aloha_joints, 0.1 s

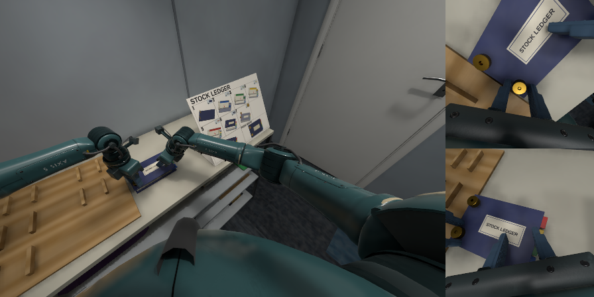R joints 60 0 -72 61 -122 49 -5, 570 143 42, 33 56 -76, 86 -50 0, 44. L joints 72 47 -86 93 -103 82 12, 481 238 41, 0 1 -100, -58 -82 -1, 32. Torso joints 391. Base. Camera 109 -17 522, 70 -15 -70, -21 -98 0
[1.257, 0.813, -1.502, 1.630, -1.803, 1.434, 0.213, 0.29, 1.041, 0.006, -1.252, 1.068, -2.126, 0.861, -0.087, 0.40, 0.391, 0.000, 0.000, 0.000]

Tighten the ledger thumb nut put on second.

[1.271, 0.813, -1.522, 1.630, -1.797, 1.421, -0.210, 0.08, 1.040, 0.004, -1.254, 1.061, -2.125, 0.862, -0.091, 0.40, 0.391, 0.000, 0.000, 0.000]
